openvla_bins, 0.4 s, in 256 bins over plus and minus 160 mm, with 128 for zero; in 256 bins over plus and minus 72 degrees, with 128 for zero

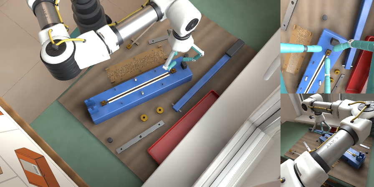R 141 -120 1149, 5 36 93, 36 87 -35, 30, tips 0 -21 168, 18 11 168, -18 11 167. Base. Camera 1136, -5 -36 -93

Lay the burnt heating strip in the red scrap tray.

120 146 138 130 138 153 44 128 128 128 128 128 128 128 128 128 128 128 128
